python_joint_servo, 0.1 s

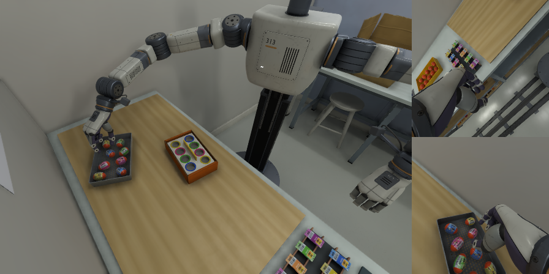R joints 60 63 -67 75 77 -38 15, 666 -451 123, 14 16 -98, 99 -5 13, 26, tips 15 18 125, 15 75 126, 6 44 74, -10 41 66, -22 39 60. L joints 104 92 -115 120 85 -62 -2, 391 398 139, -27 16 -95, -82 48 31, 18, tips 15 -30 124, 21 -63 126, 4 -63 125, -13 -64 122, -28 -66 109. Torso joints 737. Base. Camera 897 130 688, -61 -35 -71, -52 86 2
right.servo_j([1.049, 1.107, -1.161, 1.301, 1.340, -0.660, 0.270])
right.gripper.move(0.026)
right.move_thumb(0.015, 0.018, 0.125)
right.move_index(0.015, 0.075, 0.126)
right.move_middle(0.006, 0.044, 0.074)
right.move_ring(-0.010, 0.041, 0.066)
right.move_little(-0.022, 0.039, 0.060)
left.servo_j([1.807, 1.600, -2.003, 2.092, 1.475, -1.077, -0.029])
left.gripper.move(0.018)
left.move_thumb(0.015, -0.030, 0.124)
left.move_index(0.021, -0.063, 0.126)
left.move_middle(0.004, -0.063, 0.125)
left.move_ring(-0.013, -0.064, 0.122)
left.move_little(-0.028, -0.066, 0.109)
torso.move(0.737)
base.move(0.000, 0.000, 0.000)

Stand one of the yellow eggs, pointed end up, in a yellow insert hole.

right.servo_j([0.926, 1.220, -1.139, 1.370, 1.219, -0.506, 0.612])
right.gripper.move(0.025)
right.move_index(0.015, 0.075, 0.125)
right.move_little(-0.021, 0.039, 0.060)
left.servo_j([1.808, 1.601, -2.002, 2.095, 1.473, -1.079, -0.026])
left.move_middle(0.004, -0.062, 0.125)
left.move_ring(-0.013, -0.064, 0.121)
